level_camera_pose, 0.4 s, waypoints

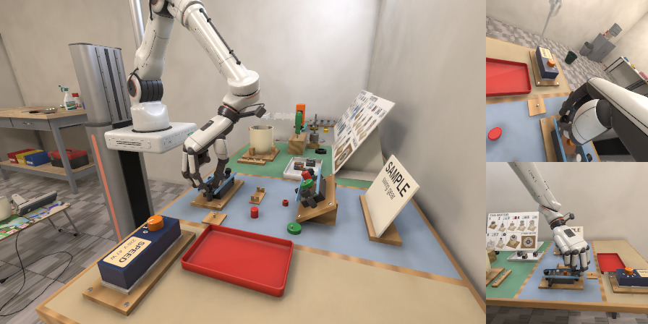R -104 275 575, 1 100 -1, -90 1 -44, 13, tips 20 48 176, 34 82 178, 6 82 176, -14 61 80, -31 59 73. Base. Camera 340, -1 34 94, 100 3 0
R474569394501600499410501456013t500500500i500500500m500500500r500500500l500500500 B500500500

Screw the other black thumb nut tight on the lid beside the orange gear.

R473569394500600500410500457029t500492500i500509499m501512501r500499505l501497504
